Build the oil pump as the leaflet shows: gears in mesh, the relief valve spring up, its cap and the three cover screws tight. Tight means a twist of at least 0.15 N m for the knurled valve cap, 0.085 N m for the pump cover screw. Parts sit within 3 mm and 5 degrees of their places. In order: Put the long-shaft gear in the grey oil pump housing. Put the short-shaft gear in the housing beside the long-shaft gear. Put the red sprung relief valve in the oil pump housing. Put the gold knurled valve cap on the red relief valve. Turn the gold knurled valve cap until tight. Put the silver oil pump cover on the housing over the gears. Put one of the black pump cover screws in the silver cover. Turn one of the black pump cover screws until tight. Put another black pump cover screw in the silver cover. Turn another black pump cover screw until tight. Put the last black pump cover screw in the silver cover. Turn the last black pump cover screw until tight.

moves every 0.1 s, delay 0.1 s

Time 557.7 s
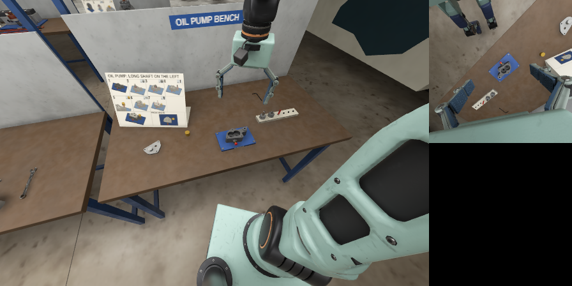C555 R527578345501600500403501524138e541498259

hold
B502498504
B506494515
B512489530
B517483544
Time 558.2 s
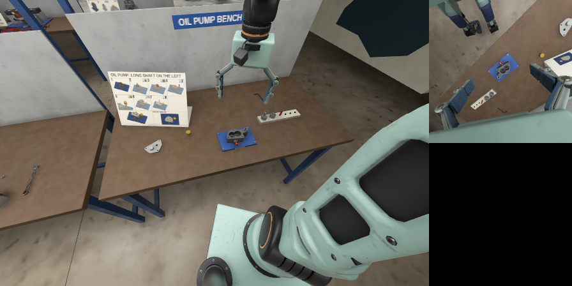C555 R527578345501600500403501524138e541498258

B522479556
B526476564
B528475569
B529473572
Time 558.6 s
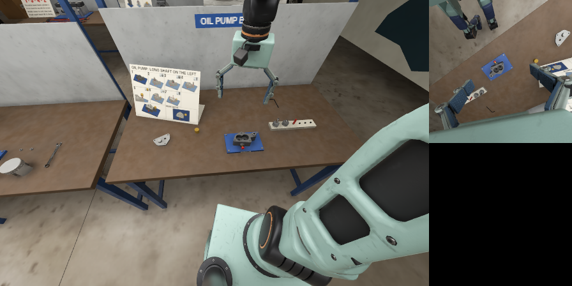C555 R527578345501600500403501524138e540498258

B528474569
B526477563
B522480555
B518483545
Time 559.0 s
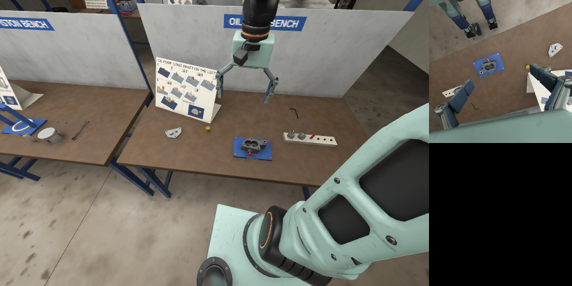C555 R527578345501600500403501524138e540498258

B512488532
B506494518
hold
hold
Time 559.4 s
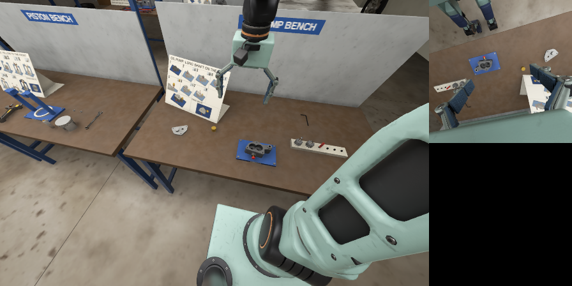C555 R527578345501600500403501524138e541498259

hold
hold
hold
R509505501500500500460
R521512503500500500460
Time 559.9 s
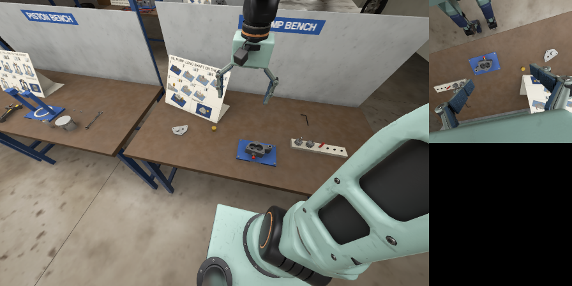C555 R527578345501600500403501524138e541498259

R535520505500500500460
R545525507500500500460
R551529507500500500460
R553530508500500500460
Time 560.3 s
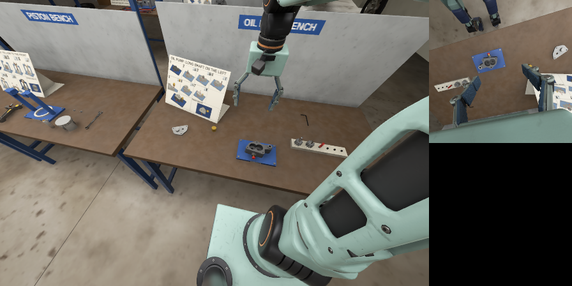C555 R541586347500600500403500524102e543499261

R553530508500500499462
R553529508
R553529507
R553530507501501499500
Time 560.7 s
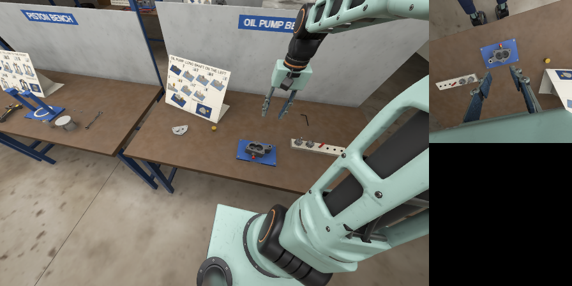C555 R564599350500600499403500524050e551501268

R554530508
R554530508
R554531508
R553530508
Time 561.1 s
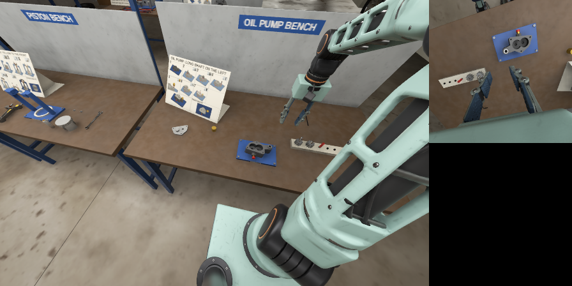C555 R588612352500600499403501524050e562506277

R552530508e533521518
R550531508
R543531507
R531528505
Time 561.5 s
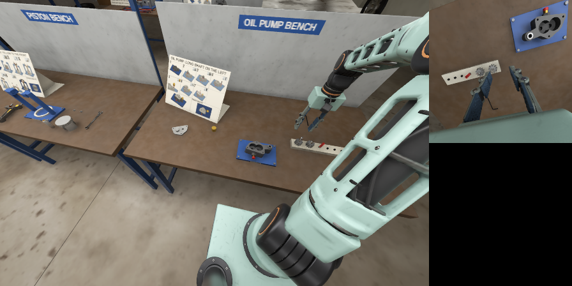C555 R611626355500600499403500524050e577516286

R517521503
R505512502
R500505500
hold
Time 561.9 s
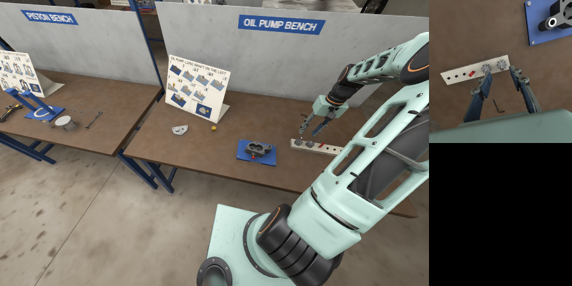C555 R620636356500600500403501524050e583522290

hold
hold
hold
R499509501500500500475
R499518502
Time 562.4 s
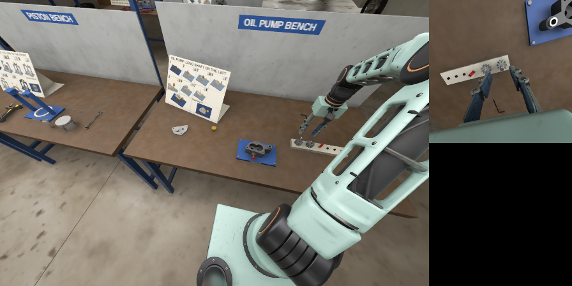C555 R620636356501600500403501524050e583522290

R499526502
R499529501
R499524500
R500515500
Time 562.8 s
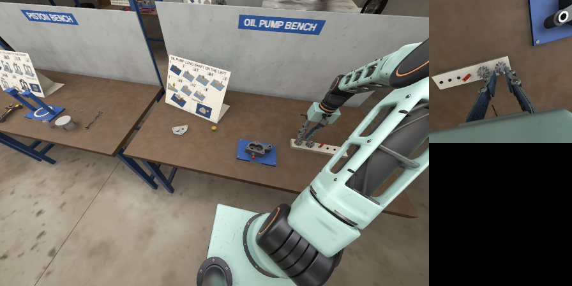C555 R619646357501600500403501524025e585526293

R500507500
hold
hold
R500500500500500500475
hold
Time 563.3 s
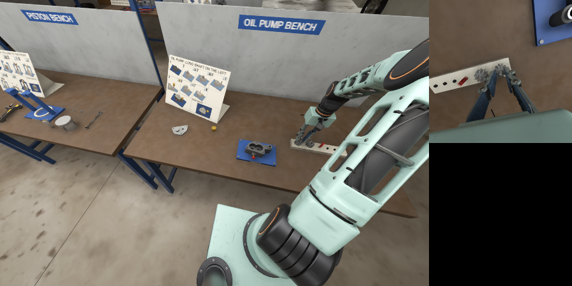C555 R619650357501600500403501524025e586528295

hold
hold
hold
hold
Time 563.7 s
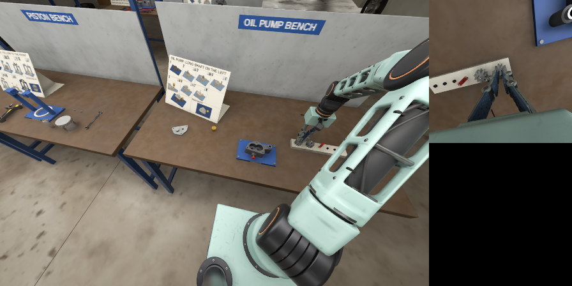C555 R619650357501600500403501524011e586528295

hold
hold
R500489500
R497478499
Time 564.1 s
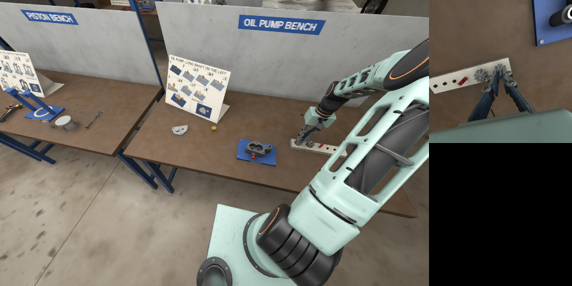C555 R619650357501600500403501524011e586528295

R484468497500499500500
R469464495500497500500
R456469493499496500500
R447479492499495500500
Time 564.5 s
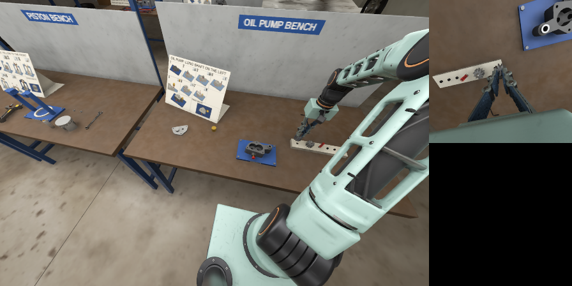C555 R610636356501600500402501522011e580520290

R443486491499495501500
R442489490499495501500
R442490490500495501500
R442491491500496501500
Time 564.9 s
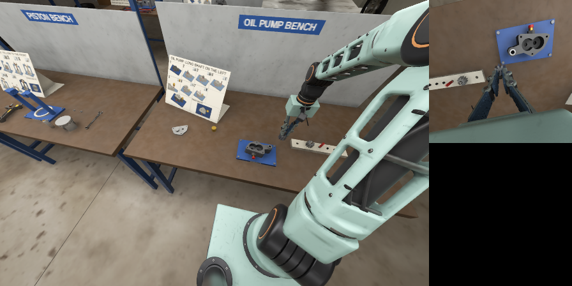C555 R585631352501600500401501514011e567511284

R441492490499496501500
R443496490499495500500
R454505492e489497498
R467514494500498501500
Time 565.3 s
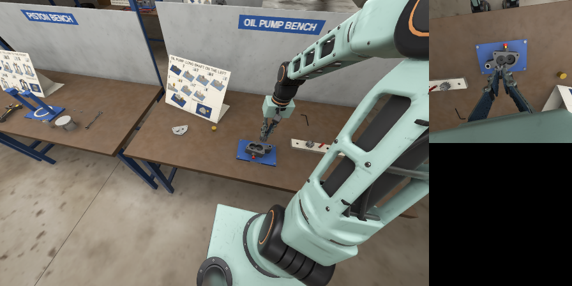C555 R560628348502600500400502507011e556505279

R484515497
R495510500
R500504500
hold
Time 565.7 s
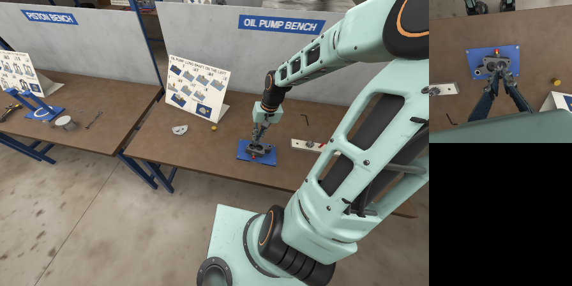C555 R554634347501600500400501506011e555506281

hold
hold
R500500500
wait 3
R500506501
R499514501500499500500
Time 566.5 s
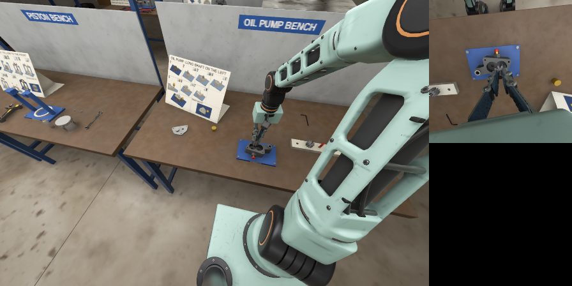C555 R554634347501600500400501506011e555506281

R499517501
R499515501500499500500
R499513500
R500509501
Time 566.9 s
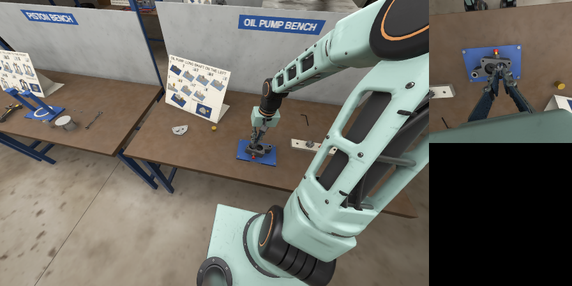C555 R554641348501600500400501505011e557509286

R500504500
hold
hold
R500506500
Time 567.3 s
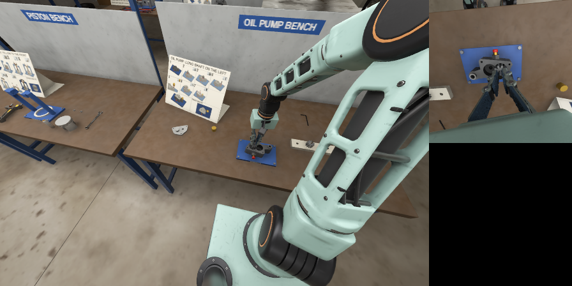C555 R554643348501600500400501505011e557510288

R501512500
R500512500
R500509500
hold
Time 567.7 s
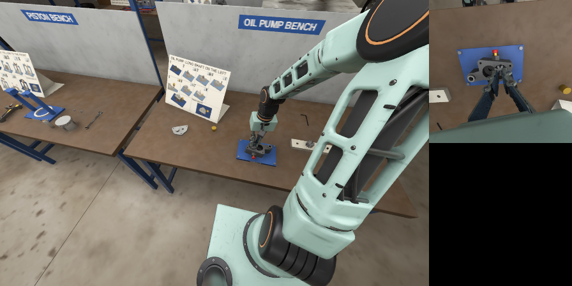C555 R554647348501600500400501505011e558512290

hold
R501502500500500500514
R501502500500500500511
hold
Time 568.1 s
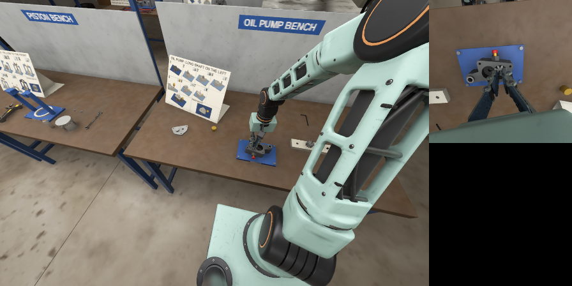C555 R554648348501600500400501505012e558512291

hold
hold
hold
R500489500500500500524
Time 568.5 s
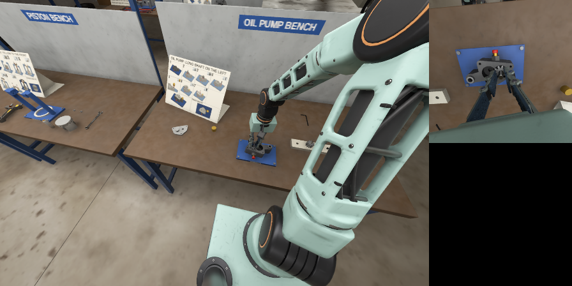C555 R554649348501600500400501505022e558512291

R502477500
R513466501500501500500
R526462503499503500500
R541470504500504500500
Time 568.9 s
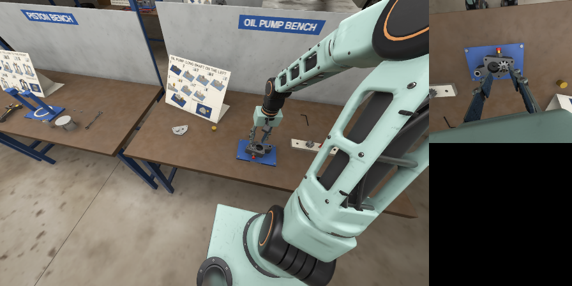C555 R558637348501600500400501506046e557509285

R554482505500504500500
R561493506500504500500
R561501506500504500500
R560506505500504500500
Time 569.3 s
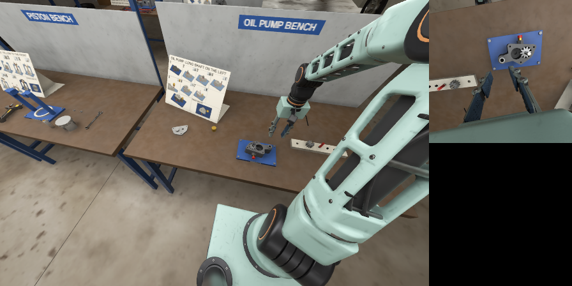C555 R581630350500600500401500512046e563508281

R560508505500504499500
R560509505500504499500
R559510505500504499500e531520509
R560511505500505499500
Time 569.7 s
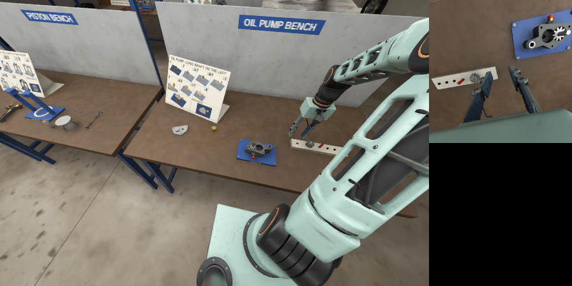C555 R607634351500600499402500518046e575514285

R558512505501504499500
R549515505501503499500
R538517503
R521515502500501499500
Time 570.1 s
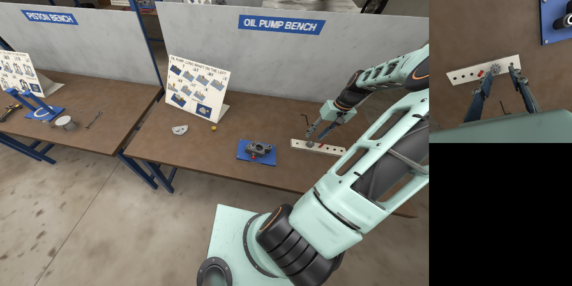C555 R631640353500600499403500524046e588525289

R506510501
R499505501
hold
hold
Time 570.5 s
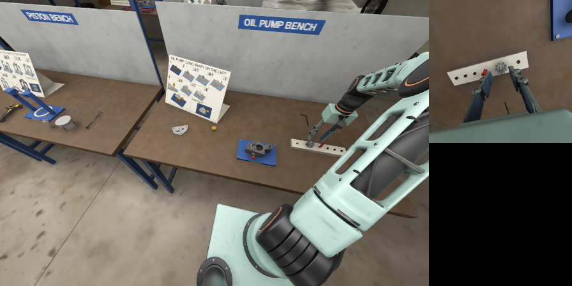C555 R634644353501600499403501524046e592530291

hold
hold
R499509500501500500479
R499518500
R500519500
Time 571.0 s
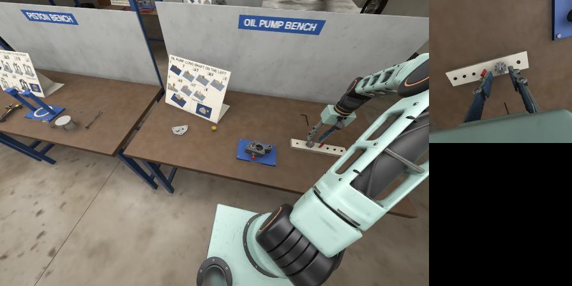C555 R634646353501600500403501524039e592530291

R500514500
R500508500
R500502500
hold
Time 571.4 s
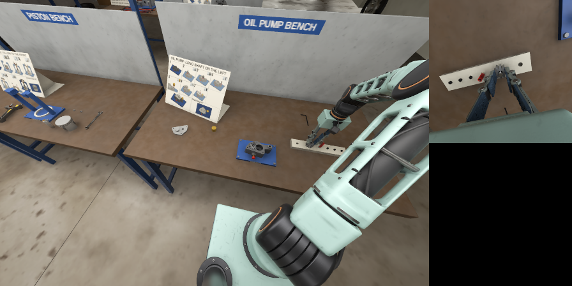C555 R634652353501600500403501524025e593532293

R500500500500500500475
R500500500
hold
hold
hold
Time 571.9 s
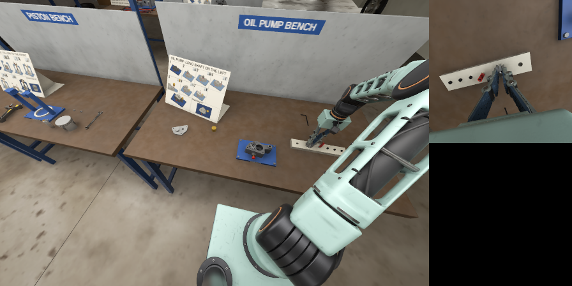C555 R634652353501600500403501524011e593532293

hold
hold
hold
R499490500
R496479499
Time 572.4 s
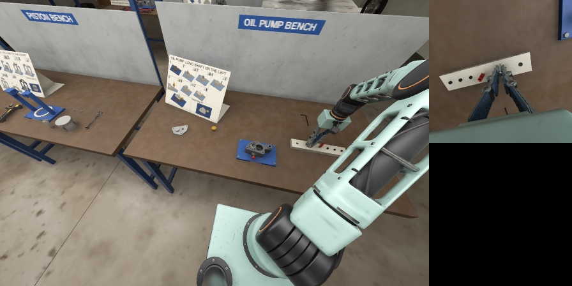C555 R634652353501600500403501524011e593532293

R484471498500499500500
R469469496500498500500
R455473495499497500500
R447481494499496501500
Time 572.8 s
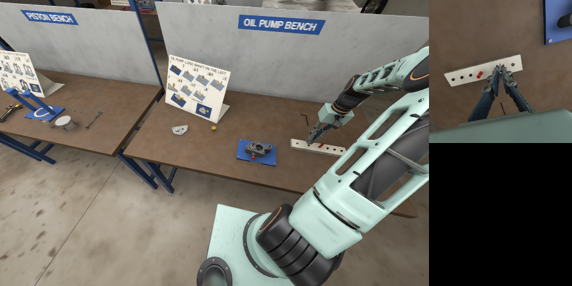C555 R626641352501600501403501523011e587524289

R444486494499495501500
R445487493499496501500
R443487493500496501500
R444488493500496500500
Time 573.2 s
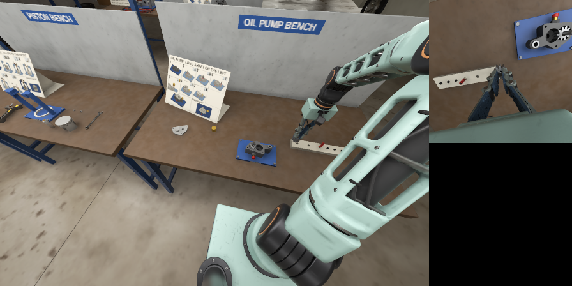C555 R603633350501600500401501516011e574513284

R444488493499496500500
R443490493499496501500
R444497493499496501500
R448506493499496501500e487496497
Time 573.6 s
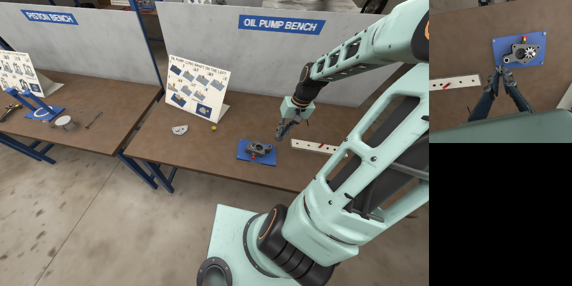C555 R578628348501600500401501510011e561507279

R465518495500497501500
R482527497500498501500
R494523499
R498513500
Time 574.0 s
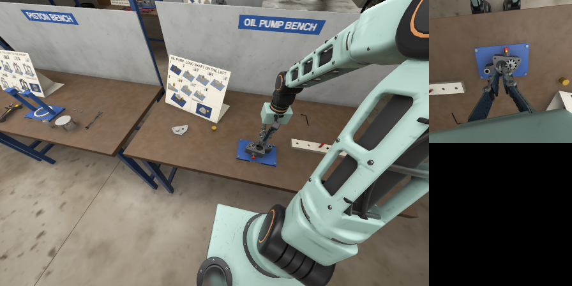C555 R562635346501600500400501506011e558507281

R500504500
hold
hold
hold
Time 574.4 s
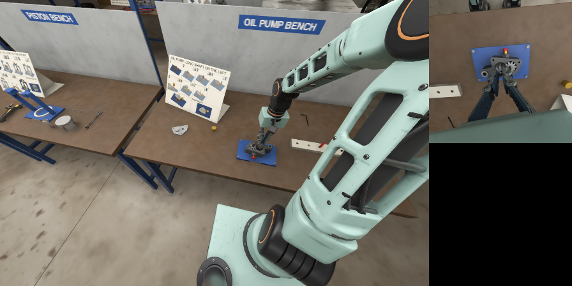C555 R561639346501600500400501506011e559508283

hold
R500506500
R500512501
R501513501
R501509500
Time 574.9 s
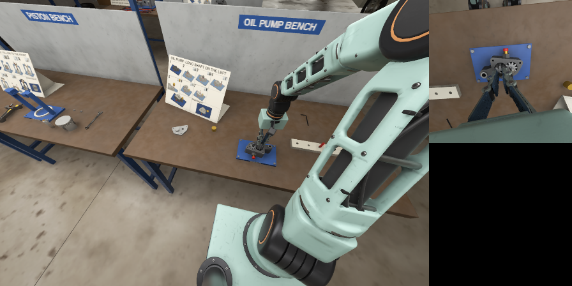C555 R561642346501600499400501505011e560509285

R500505499
hold
hold
hold
R500506500
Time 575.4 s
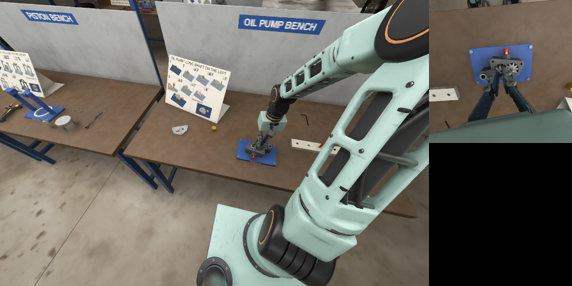C555 R562644346501600500400501505011e560510286

R500511500
R500512500
R500509500
R500504500
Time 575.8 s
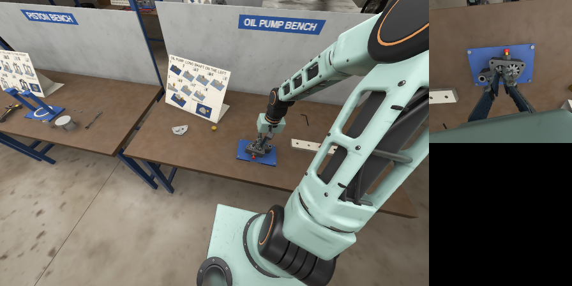C555 R561648346501600499400501505011e561512289

hold
hold
R501502500500500500515
R501502500500500500508
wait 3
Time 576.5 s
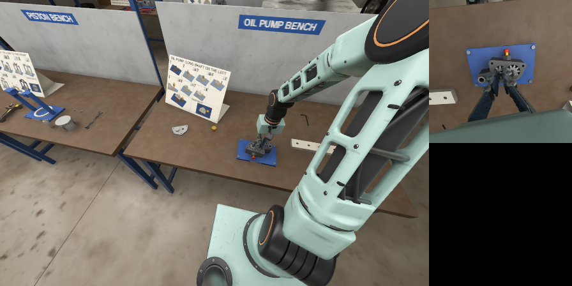C555 R562649346501600500400501505011e561512290

R500501500
hold
hold
hold
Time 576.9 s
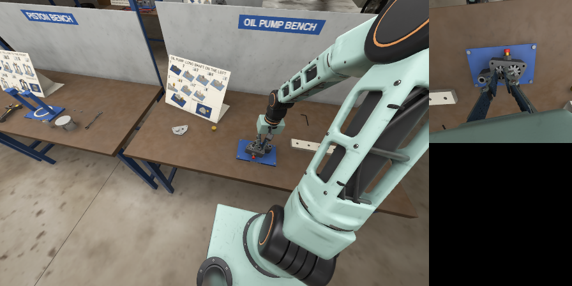C555 R562649346501600500400501505019e561512290

hold
R500490500
R503479501500500500527
R516471501500501500500
R530469502500502500500
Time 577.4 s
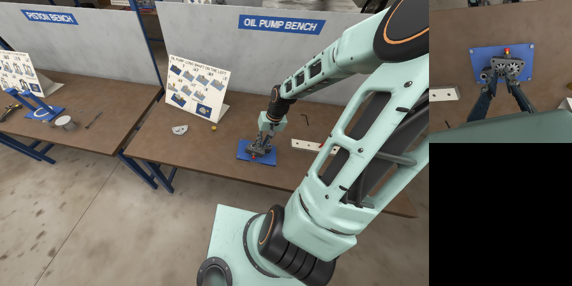C555 R563643346501600500400501506024e561510287

R544475503500503500500
R553485504500503500500
R558492505500503500500
R558495504500504500500
